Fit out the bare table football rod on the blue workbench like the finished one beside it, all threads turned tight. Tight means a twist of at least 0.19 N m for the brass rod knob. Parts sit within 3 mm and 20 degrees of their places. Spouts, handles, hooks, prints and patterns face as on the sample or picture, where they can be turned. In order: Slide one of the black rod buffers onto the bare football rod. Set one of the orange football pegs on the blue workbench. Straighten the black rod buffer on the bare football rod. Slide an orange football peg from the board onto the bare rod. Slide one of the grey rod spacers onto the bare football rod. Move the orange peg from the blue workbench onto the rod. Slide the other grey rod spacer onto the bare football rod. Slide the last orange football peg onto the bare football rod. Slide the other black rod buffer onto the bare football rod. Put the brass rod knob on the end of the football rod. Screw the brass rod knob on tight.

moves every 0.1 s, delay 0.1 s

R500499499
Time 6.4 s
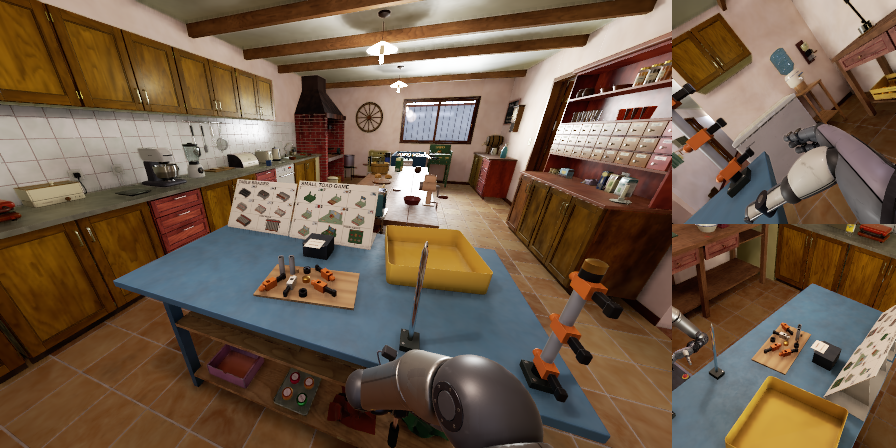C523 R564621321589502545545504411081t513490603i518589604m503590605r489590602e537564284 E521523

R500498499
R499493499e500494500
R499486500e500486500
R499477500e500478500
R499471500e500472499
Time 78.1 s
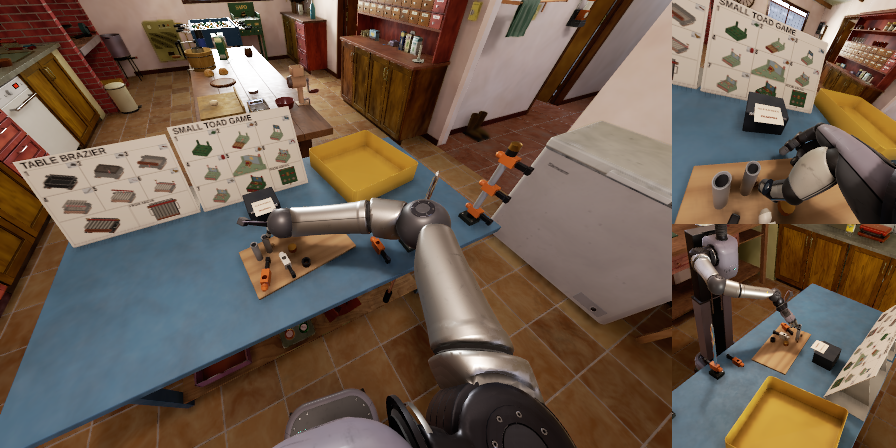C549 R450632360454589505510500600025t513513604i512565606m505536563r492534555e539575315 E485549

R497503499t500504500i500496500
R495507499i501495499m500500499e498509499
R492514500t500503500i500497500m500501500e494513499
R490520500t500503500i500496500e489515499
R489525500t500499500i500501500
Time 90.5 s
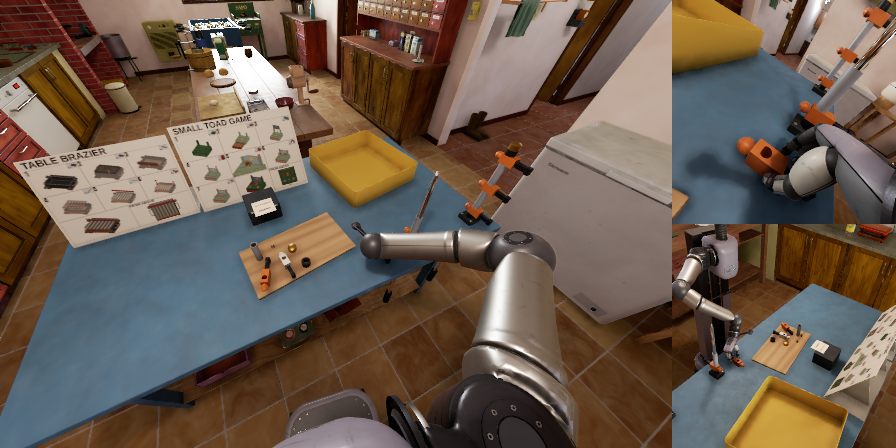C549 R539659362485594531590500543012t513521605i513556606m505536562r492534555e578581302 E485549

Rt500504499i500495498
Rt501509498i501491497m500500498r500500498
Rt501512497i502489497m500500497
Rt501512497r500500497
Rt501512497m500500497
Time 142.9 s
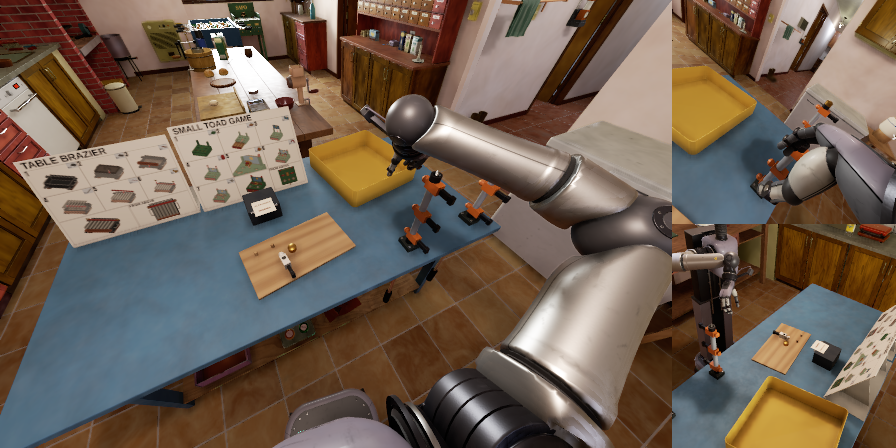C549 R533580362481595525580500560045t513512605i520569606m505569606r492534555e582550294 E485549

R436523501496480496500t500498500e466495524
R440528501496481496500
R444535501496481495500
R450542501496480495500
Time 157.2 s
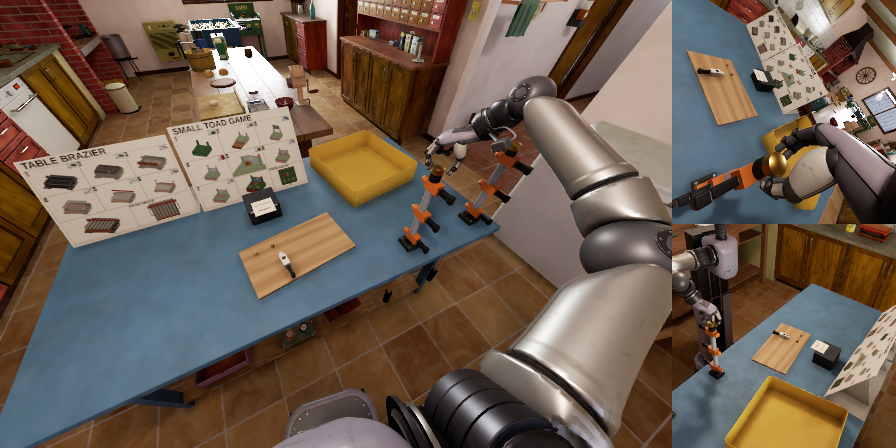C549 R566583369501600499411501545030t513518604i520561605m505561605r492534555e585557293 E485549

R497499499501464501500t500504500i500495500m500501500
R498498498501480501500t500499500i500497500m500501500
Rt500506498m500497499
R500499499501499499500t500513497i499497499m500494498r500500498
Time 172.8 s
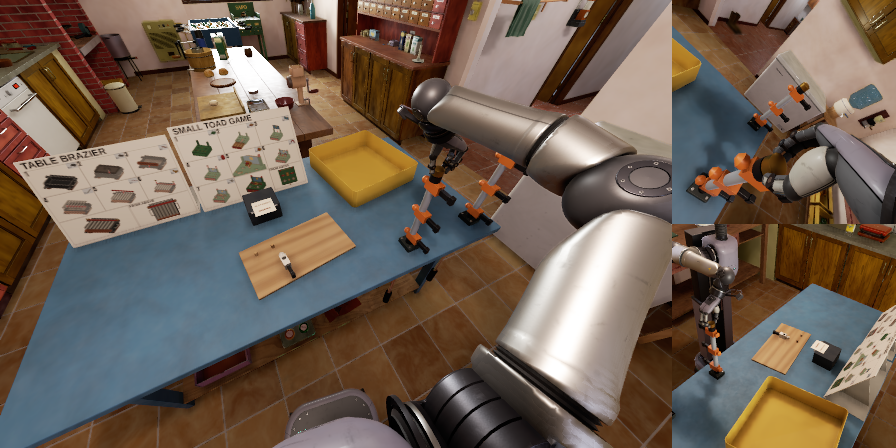C549 R566584369500600500598500520024t513520605i520557605m505557605r492536547e572539295 E485549

R499498498t500498500i500503500m500503500
Rt500496500i500503500m500503500
Rt500496500i500505500m500504500r500499502
Ri500503500r500498505
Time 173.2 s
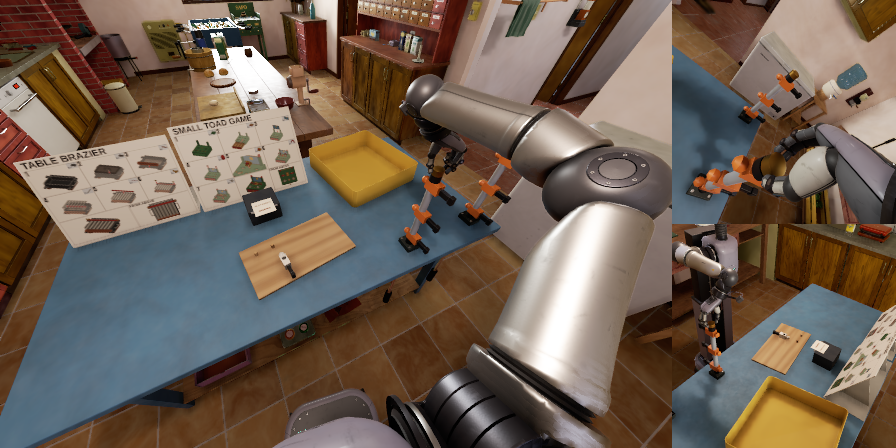C549 R566584369500600500599500512031t512517605i520561606m505561605r492536547e571539296 E485549

Rr500498505
R499499499500497500500r500499505
R499499499500484500500r500500504
R499499499500469500500
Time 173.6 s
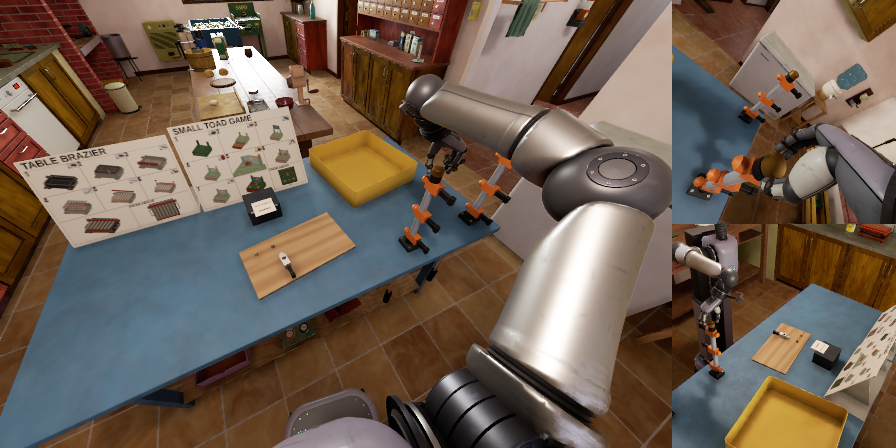C549 R566584369500600500599500514035t512516605i520563606m505563605r492534553e572539295 E485549

R500499499501452500500e539510474
R500499498501440500500
R499499498501433500500
R498498498501431500500
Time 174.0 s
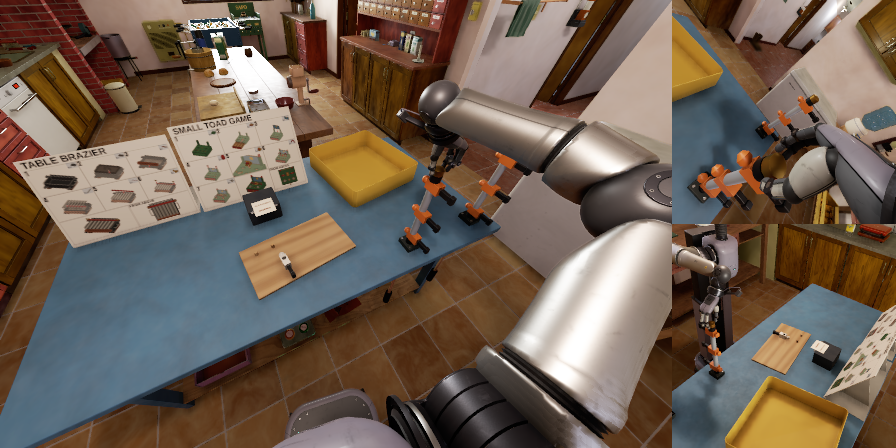C549 R566584370499600499578501563035t512515605i520563606m505563605r492534555e585543286 E485549

R498499499501430499500e537538475
R498499499501430499500
R499499500501430499500
R500499500501430500500
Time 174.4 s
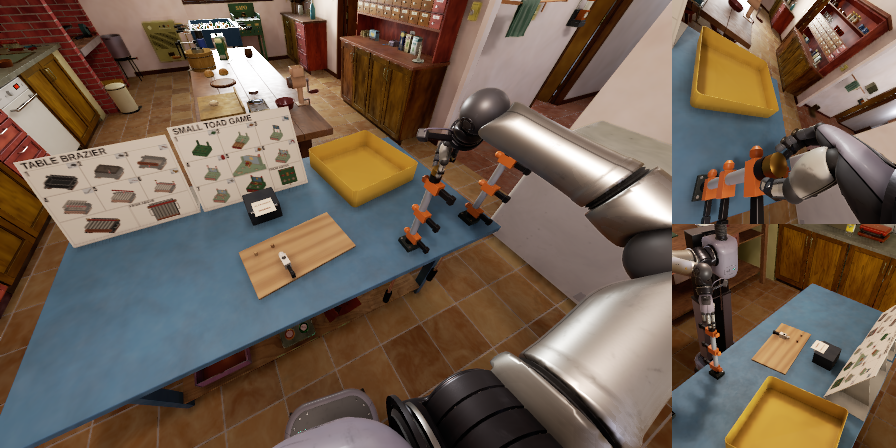C549 R565584369500600499510501600035t512515605i520563606m505563605r492534555e595554279 E485549

R500498500501430500500
R500498500501430500500
R499498500502430500500
R498498500502430501500t500504500i500495500m500496500
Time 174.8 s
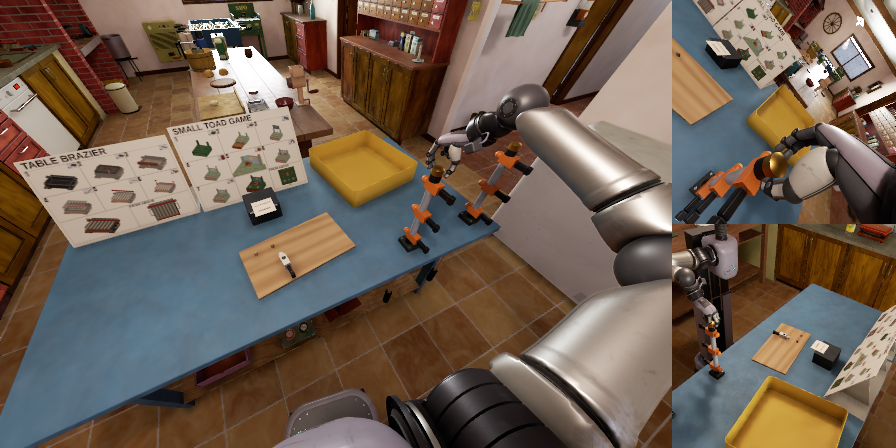C549 R566584369501600498437502577035t512515605i520563606m505563605r492534555e592555284 E485549

R497498500502435501500t500505500i500494500m500495500
R497498500501444502500t500505500i500494500m500495500
R497499500501462501500t500505500i499499500m500501500
R498499499501479501500t500504500m500502500
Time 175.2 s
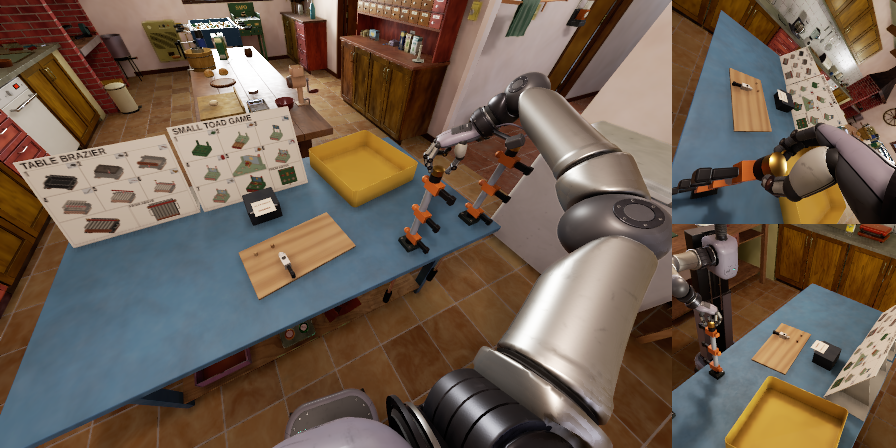C549 R566584369501600499402501518026t512520605i520558606m505559606r492534555e578553298 E485549

R499498498501491500500t500505499i499496499m500497499
R499499498501499500500t500510497i500492498m500493498r500500498
R499499499500514499500t501514496i499491498m500491498
R499499499500531500500t501514496i499492498m500494498r500500497e538500469
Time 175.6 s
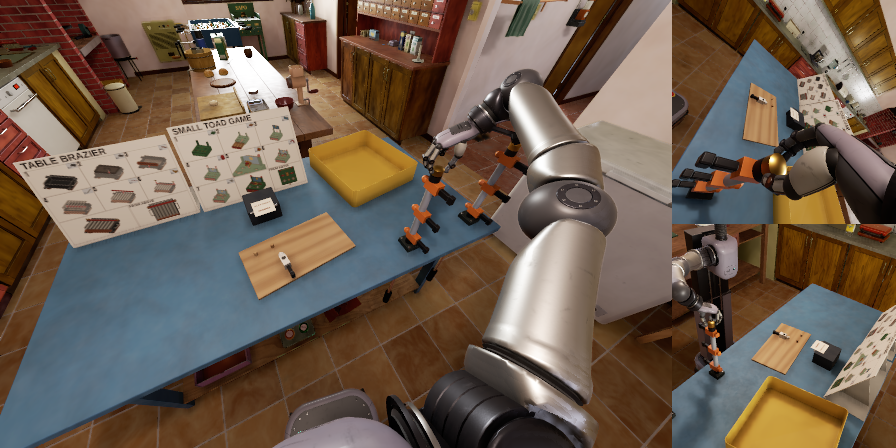C549 R566584370500600500400500507024t513521604i520557605m505557605r492534554e577553299 E485549

R499498499500548500500t501515496
R499498499501560500500r500500498
R499498499501567500500m500494498r500500498
R498498499502569501500t501513497i499492498r500500498e530510463
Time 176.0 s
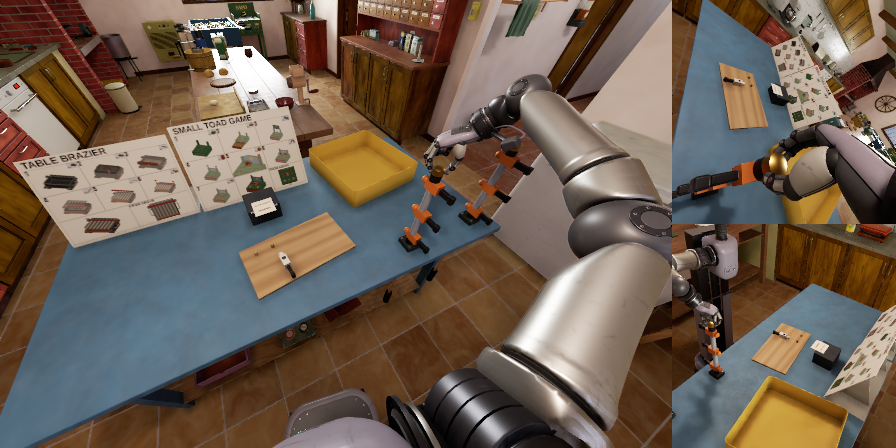C549 R566584369502600499418502557023t513522604i520557605m505558605r492534551e591554285 E485549

R498498499502570501500
R498498499502570501500r500500498
R498498499502571501500
R498498500502571500500e488477505
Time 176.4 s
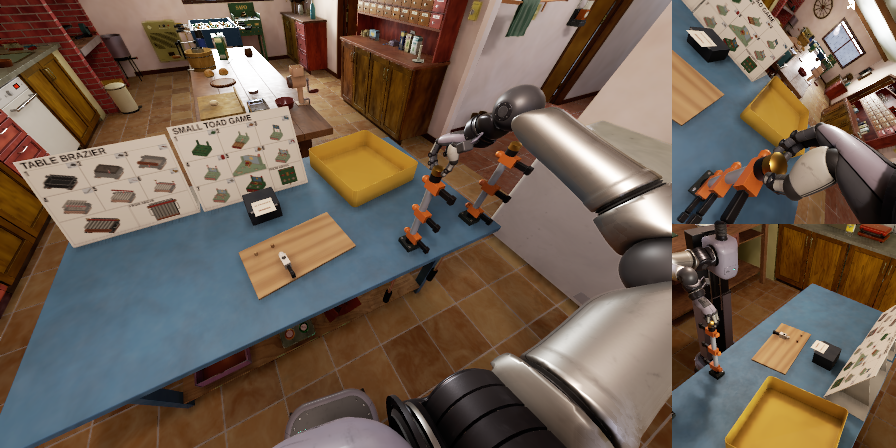C549 R566584369500600498482502598023t512522604i520557605m505558605r492534549e595554278 E485549

R499498500501571500500r500501499
R499498500501571499500
R500498499501572499500e457466529
R500498499501570499500r500501499
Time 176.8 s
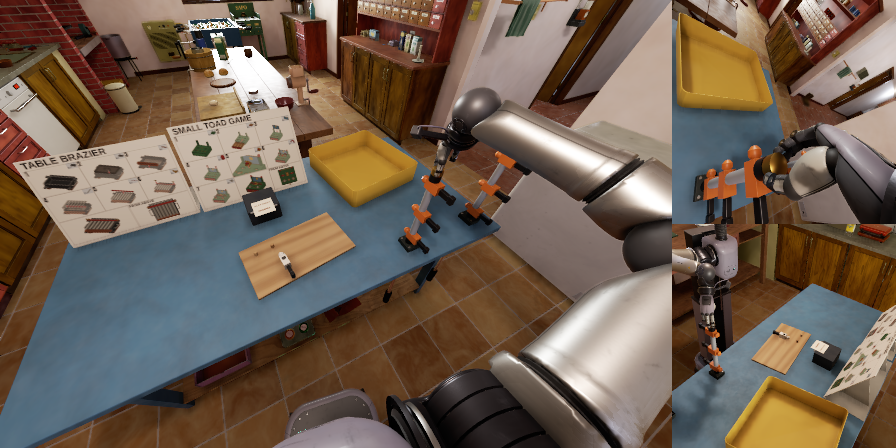C549 R565584370499600499558502581023t512522604i520557605m505558605r492535548e586543285 E485549

R499498499501565499500
R499498499501555499500t502510498i499494499m500495499
R499498498501538499500t500504500i500498500m500499500e471498521
Rt500499500i500501500m500501500r500499501
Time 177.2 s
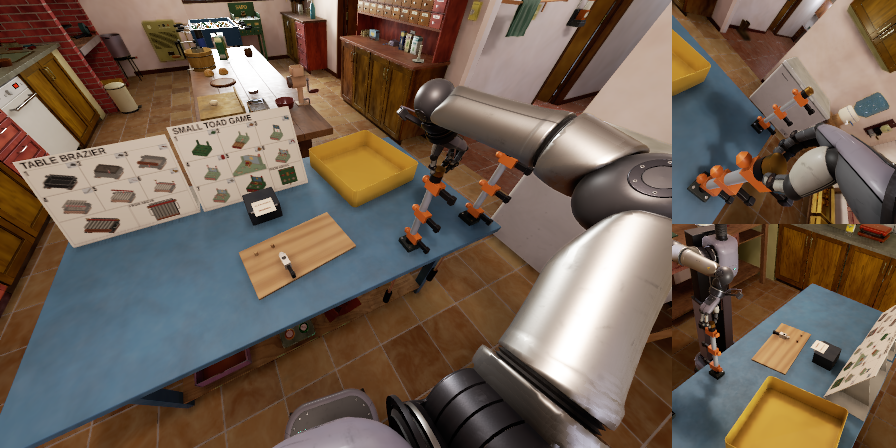C549 R566584370500600500597500524023t513521605i520556606m505557605r492536547e572538294 E485549

R499498498500508500500t500498500i500502500m500502500
Rt500497500i500503500m500503500
Rt500496500i500504500m500504500
Ri500504500r500499503
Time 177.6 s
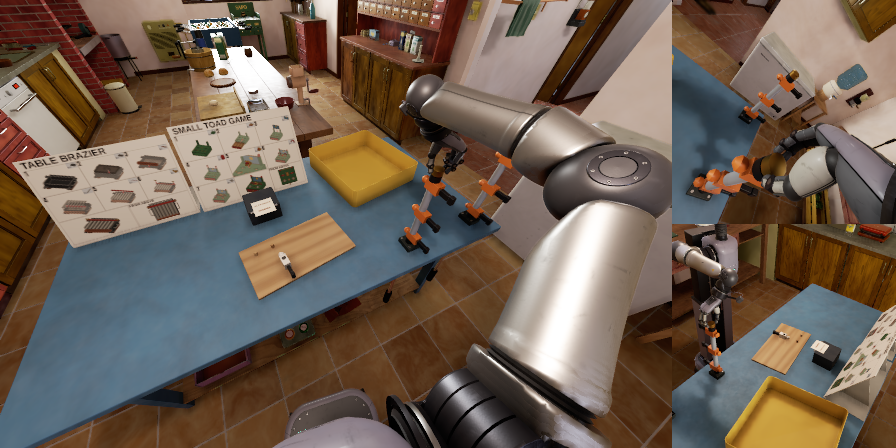C549 R566584369500600500599500512029t512518605i520560606m505561605r492535548e570539295 E485549

Rr500499505
Rr500499505
R499499499500492500500r500500504
R499499499500477500500
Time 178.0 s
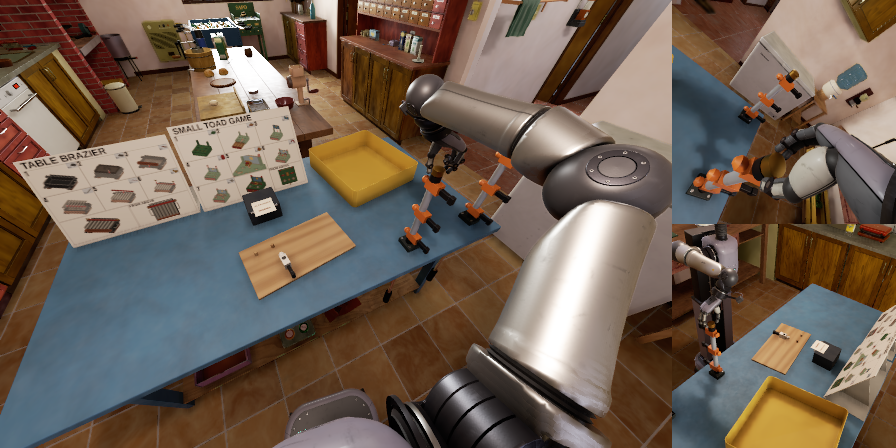C549 R566584370500600500599500513035t512516605i520563606m505563605r492533553e571538295 E485549

R499499499500460500500r500500502
R500499498501445500500e544512470
R499499498501436500500
R499499498501432500500
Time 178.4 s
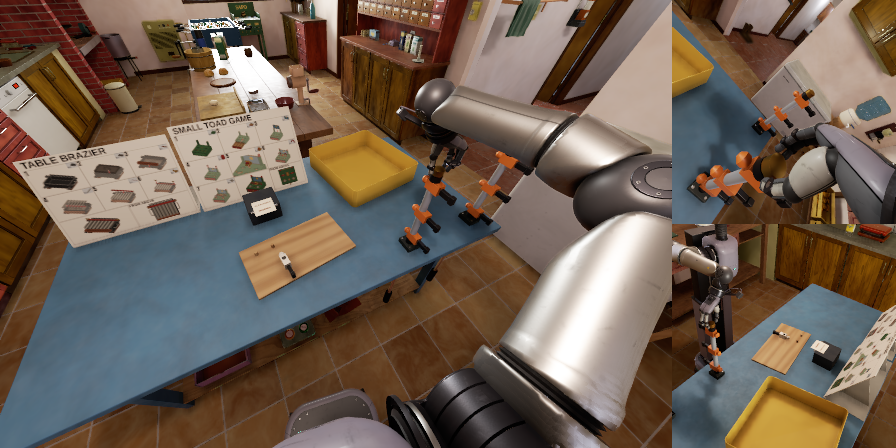C549 R566584370500600499583501555035t512516605i520563606m505563605r492534555e583541287 E485549

R498499499501430500500
R498499499501430500500e534538479
R498499499501430499500
R500499499501430499500
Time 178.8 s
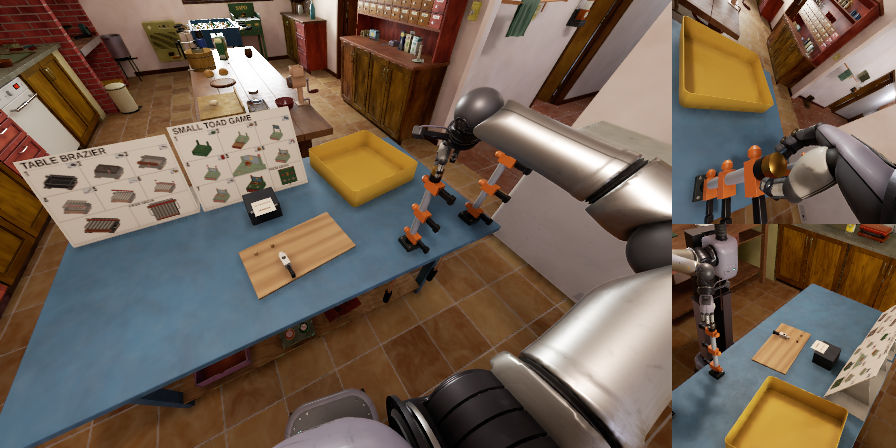C549 R565584369499600499520501598035t512516605i520563606m505563605r492534556e594552279 E485549

R500499500501430499500
R500499500501430500500
R499498501502430500500
R499498501502429501500
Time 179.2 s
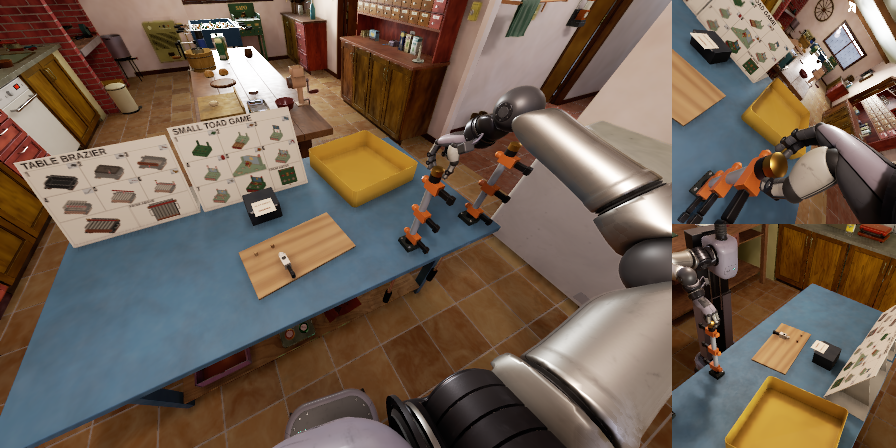C549 R566584369501600498445502583035t512516605i520563606m505563605r492534556e593555282 E485549

R498498500501432501500t500506500i499493500m500495500
R497498500501438501500
R496498500501452502500t500506500i500493500m500495500
R497498499501471502500t500505500i500499499m500501500
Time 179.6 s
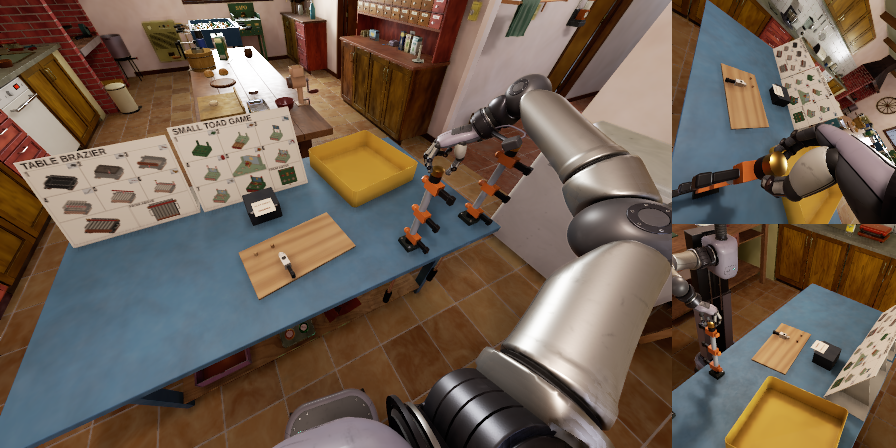C549 R566584369501600499403501524026t512520605i520559606m505559606r492534556e579553297 E485549

R498498498501486501500t500504499i500496499m500498499
R499499497501494500500t501510497i499495498m500496498r500500498
R499499498501506499500t501515496i499492498m500493498
R499499499500522499500t501516495i499492498r500500497e529500477
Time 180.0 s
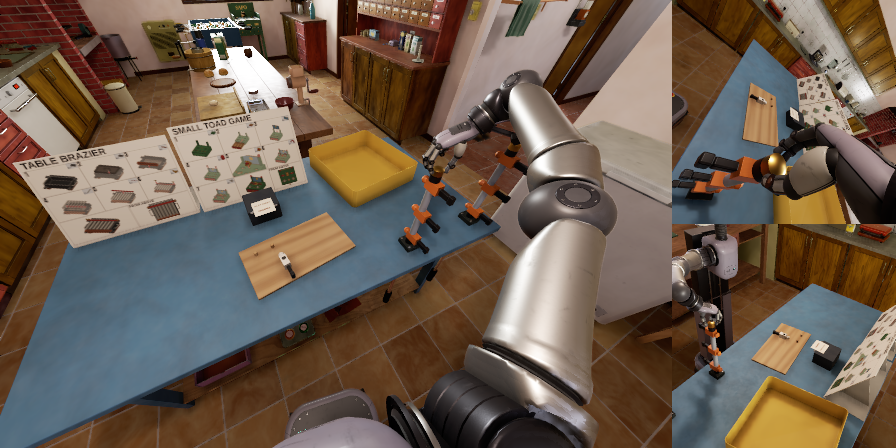C549 R565584370500600500400500506024t513520605i520557605m505557605r492534555e575553300 E485549

R500498498500541500500t501516496
R500498498500555500500r500500498
R499498498501564500500r500500498
R498498499501568500500t502514496r500500498
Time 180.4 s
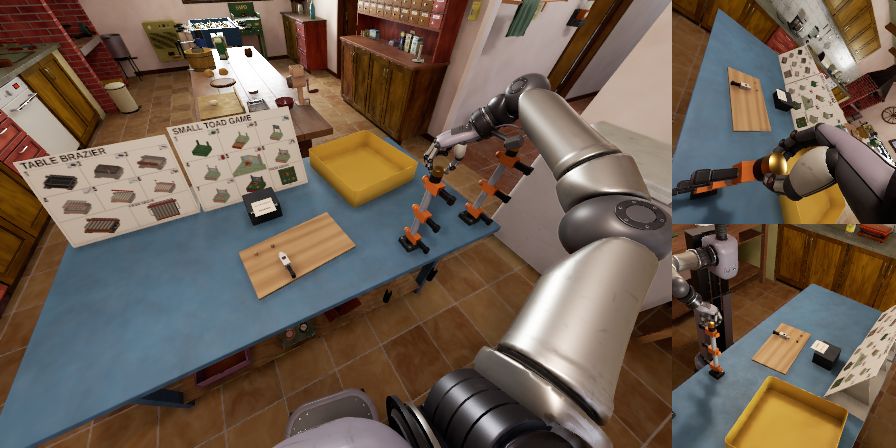C549 R566584369501600499413502549023t512522604i520557605m506558605r492534552e590553287 E485549

R498499499502570501500e524506469
R498499499502570501500t503514496i499491498m499493498r500500498
R498498499502571501500
R498498499502571500500e492481501
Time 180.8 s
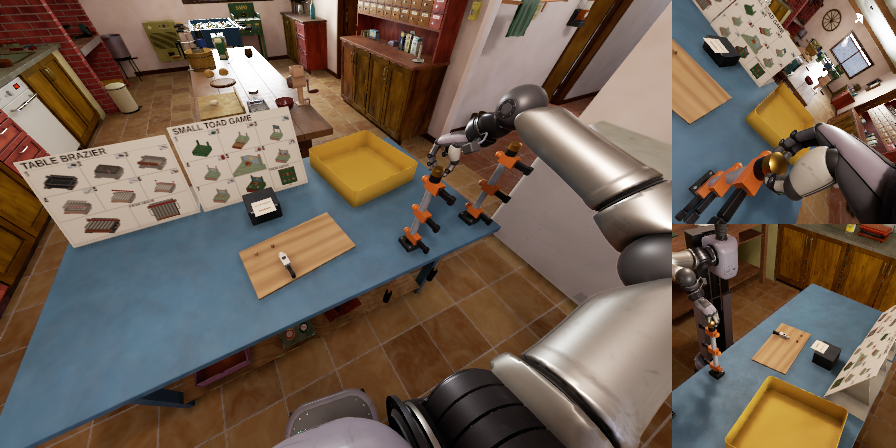C549 R566584369500600498473502596023t511522604i521557605m505558605r492534549e595554278 E485549

R498498500502571499500r500501499
R499498500501571499500
R499498499501571499500
R499498499501572499500r500501499e452468532
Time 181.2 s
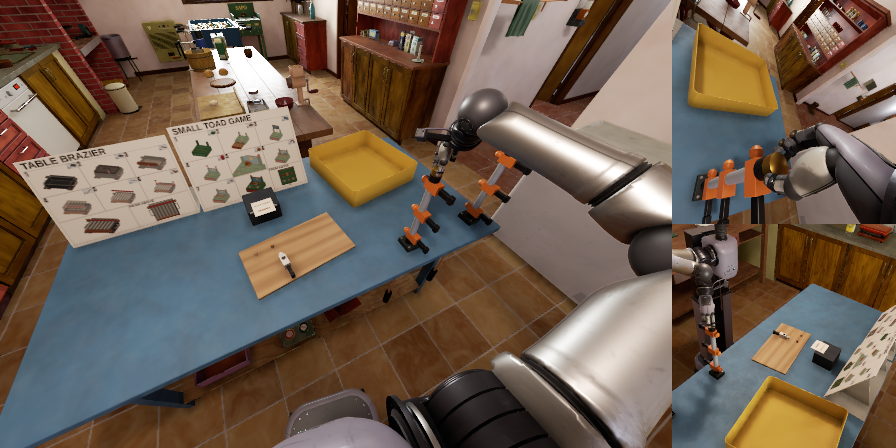C549 R565584370499600499550502587023t511522604i521557606m505558605r492535548e587543283 E485549

R499498499500568498500
R499498499500561498500
R499498499500547499500t502507499i499496499m500497499
R499498499501529499500t500501500i500501500m500501500
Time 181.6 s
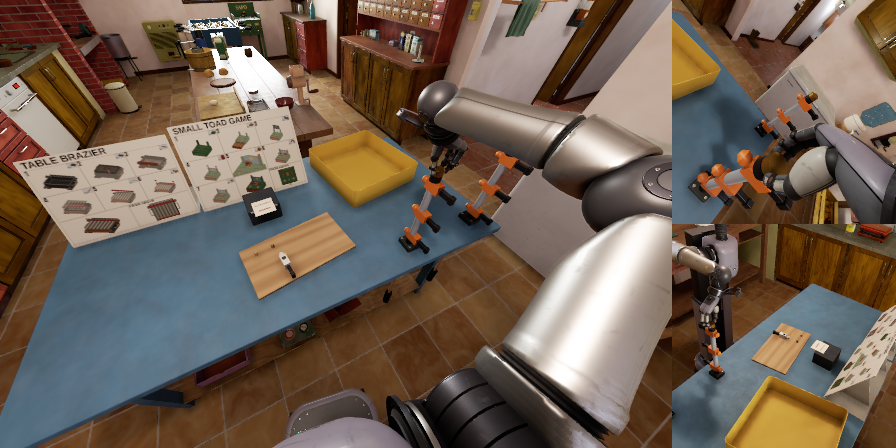C549 R566584369500600499595501530023t512522604i521557606m505557605r492535547e572537293 E485549

Rt500499500i500502500m500502500
Rt500498500i500503500m500503500
R499498498500501500500t500497500i500504500m500503500
Rt501496500i500505500m500504500r500499502
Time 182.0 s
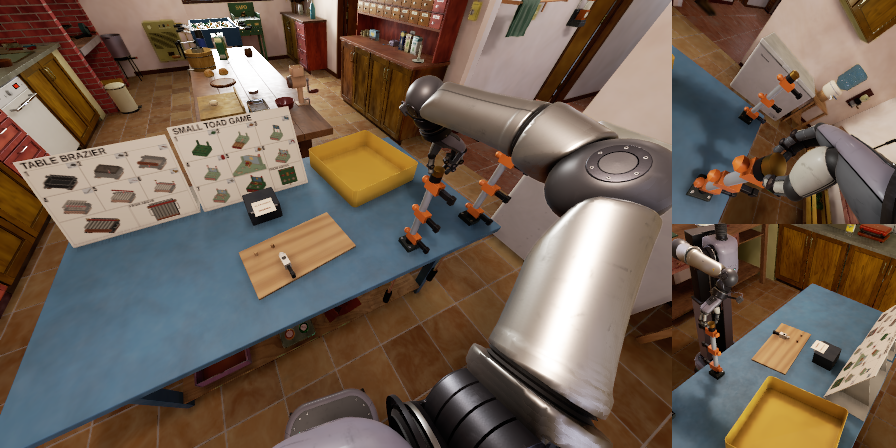C549 R566584370500600500599500513028t511519605i521560606m505560605r492535547e569537295 E485549

R499499499r500499504
Ri499501500m500501500r500498505
R499499499500498500500r500499505
R499499499500485500500r500500504e514503492
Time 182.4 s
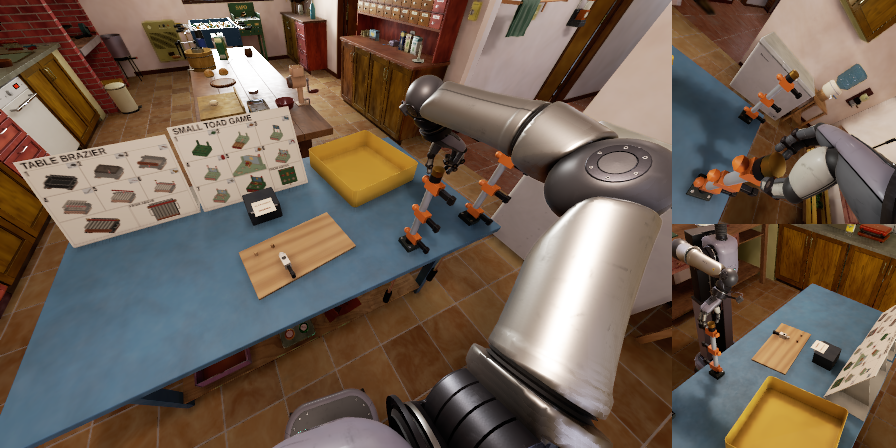C549 R566584370500600500599500513035t512516605i520564606m505563605r492534552e569537295 E485549

R499499499500469500500
R500499499500451500500
R500499498500440500500e549517468
R499499498500433500500
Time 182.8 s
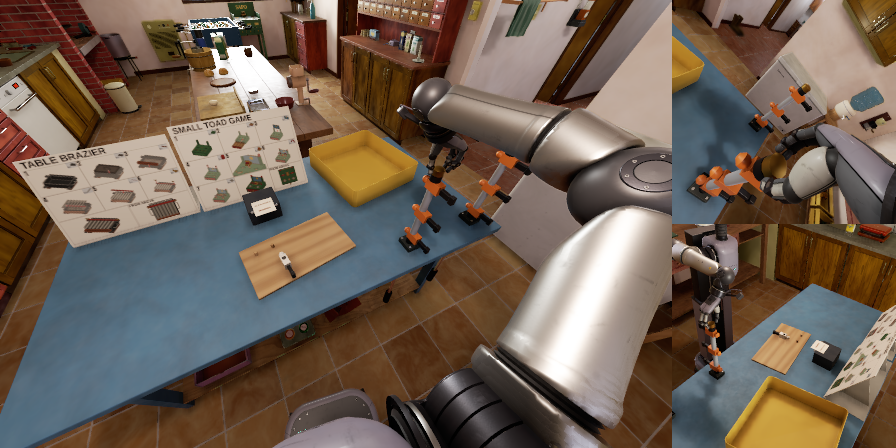C549 R566584370500600499588501547035t512516605i520563606m505563605r492534555e580539288 E485549

R498499499501431500500
R498499499501430500500
R498499499501430500500
R499499499501430500500
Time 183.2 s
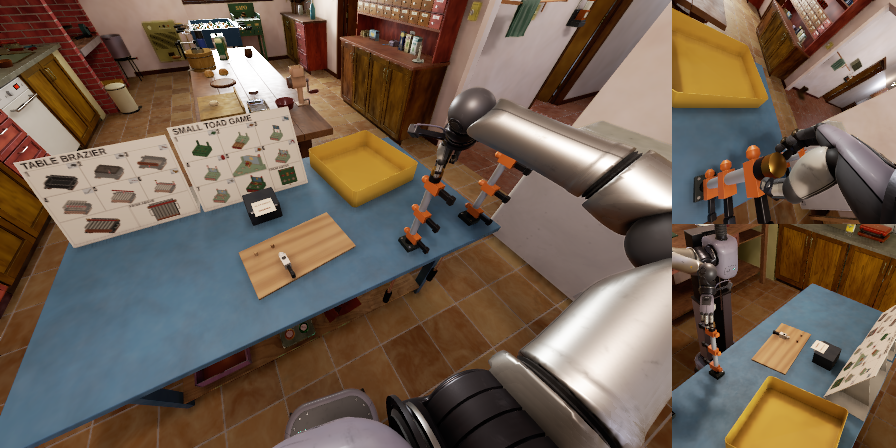C549 R565584369499600499529501596035t512516605i520563606m505563605r492534555e593550279 E485549

R500499500501430500500
R500499500502430500500
R500498500502430500500e489506521
R499498500502429500500
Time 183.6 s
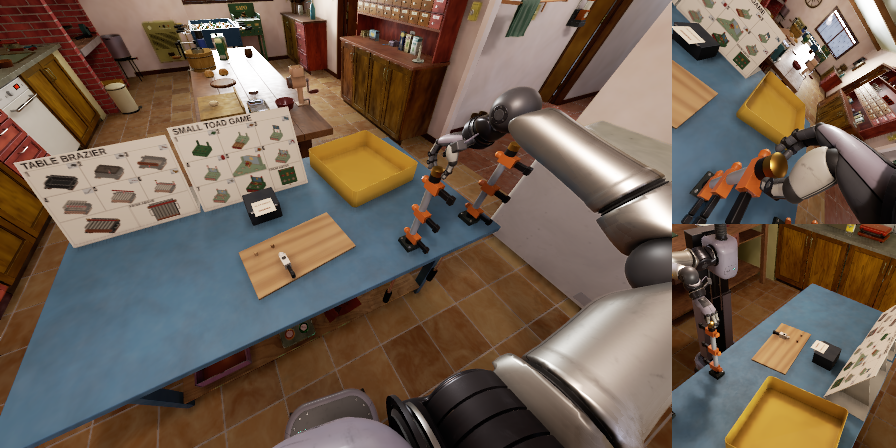C549 R566584369500600498453502588035t512516605i520563606m505563605r492534555e594554281 E485549

R498498500502430500500t500505500i500495500m500495500
R497499501501435501500i500494500
R496498500501444502500t500505500i500494500m500495500
R497499499501462502500t500505500i500499500m500501500
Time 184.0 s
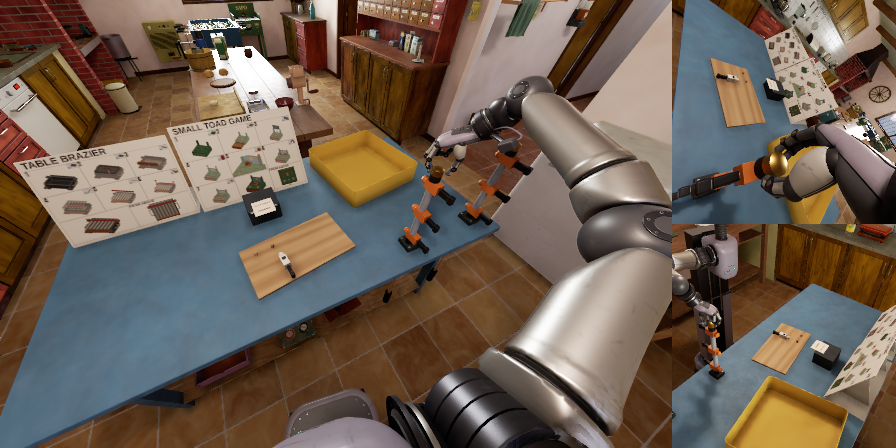C549 R566584370501600499405502532027t512520605i520560606m505559606r492534555e581553295 E485549

R498498498501479501500t500501500i500497500m500499500
R499498498501491500500t500507499i500495499m500497499
R499499499501499500500t501512497i499493498m500493498r500500498
R499499499500514499500t501513497
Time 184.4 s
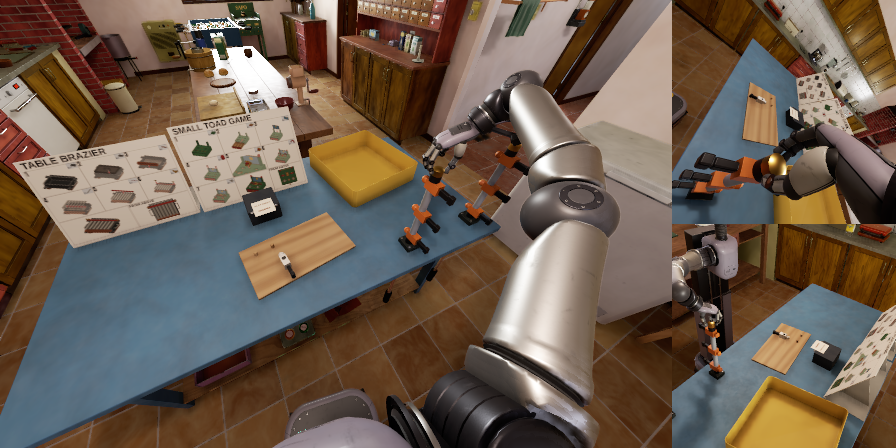C549 R565584370500600500400500506025t513520605i520557606m505558605r492534555e575554300 E485549

R500499499500531499500t500511497i499496499m500497499r500500497
R499498498500548499500t500512497i499495499m500496499
R499498498501560500500t500510498m500497499r500500498e548505451
R498499499501567501500t500510497m500495498r500500498
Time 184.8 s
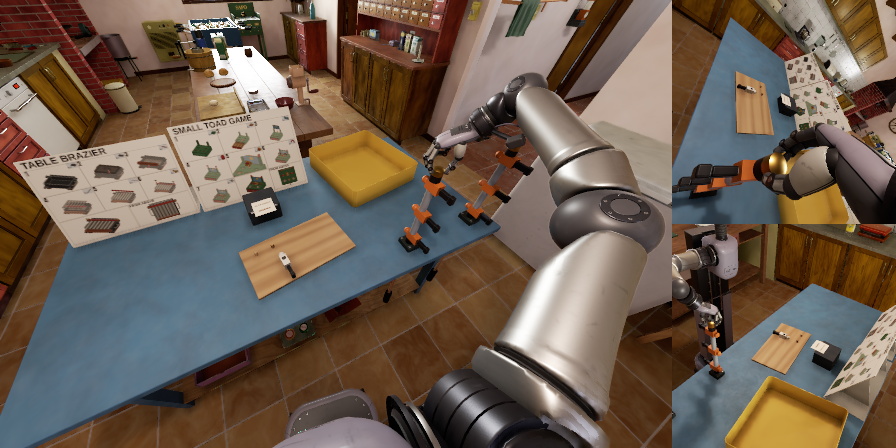C549 R566584369502600499409502541023t513522604i520557606m505558605r492534552e588553288 E485549

R498499499502570501500t501511497i499493498m500493498r500500498
R498499500502570501500t501513497i499492498r500500498
R498498500502570501500m500493498r500500498
R498498500502570500500e497484494
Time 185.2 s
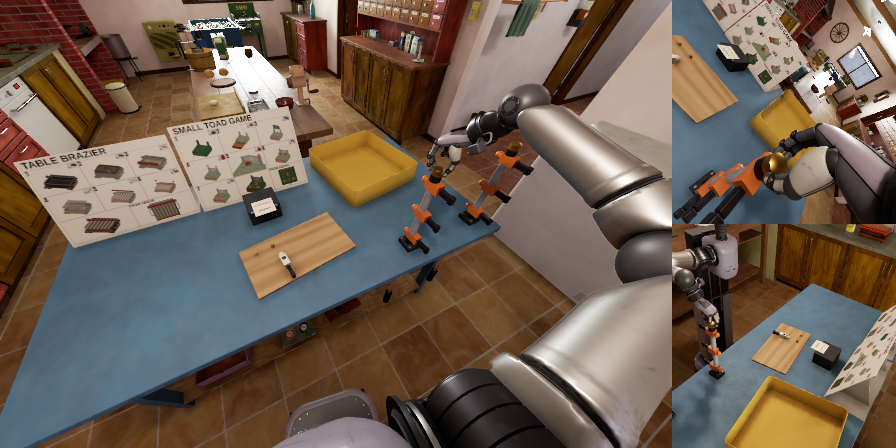C549 R566584369501600498464502593023t512522604i520557605m505558605r492534549e595553278 E485549

R499498499502571500500r500501498
R499498499501571500500
R499498499501571499500e464463522
R500498499501571499500
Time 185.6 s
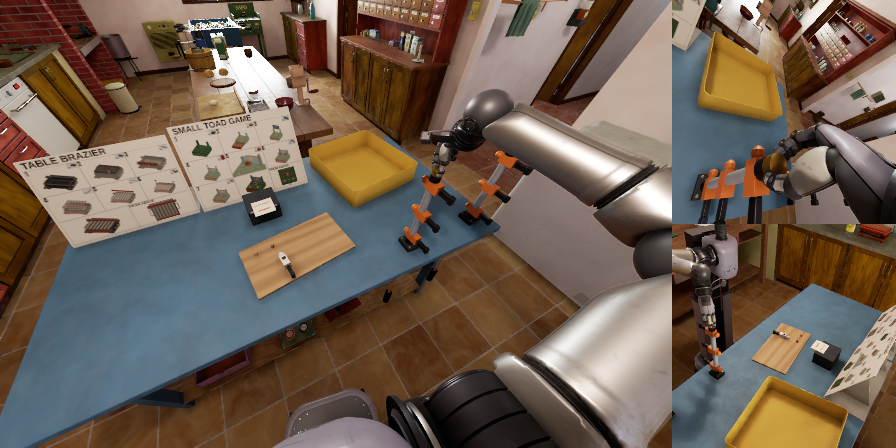C549 R565584369499600499541501591023t512522605i520557605m505558605r492535547e588543281 E485549

R500498499501570499500t502513496r499501500
R499498499501565499500
R499498499501556499500t501510497i499495498m500495498r500501500e455493531
R499498498501538499500t500504500i500498500m500499500r501500500
